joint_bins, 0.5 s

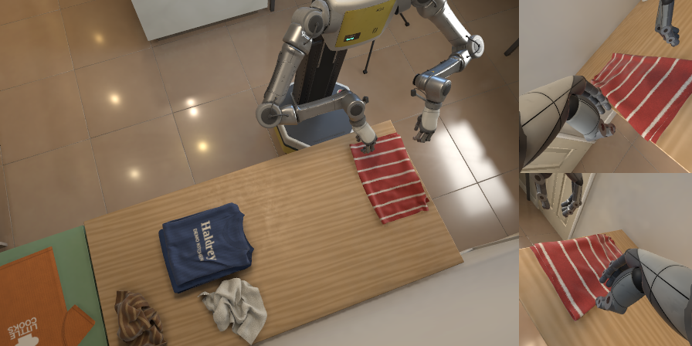R joints 39 48 -65 134 22 -80 65, 510 -99 918, 0 0 -100, 92 39 0, 28, tips 15 29 134, 25 73 136, 7 73 135, -11 73 131. L joints 31 47 -49 130 27 -79 50, 546 145 923, 0 0 -100, -92 39 0, 28, tips 15 -28 134, 25 -73 135, 7 -73 135, -11 -73 131. Torso joints 771. Base. Camera 1001 -757 2459, -31 11 -94, 33 94 0

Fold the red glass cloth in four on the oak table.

127 126 126 127 126 125 130 70 128 128 128 128 128 128 128 128 128 128 128 128 123 117 117 135 108 116 139 69 128 128 128 128 128 128 128 128 128 128 128 128 128 128 128 128
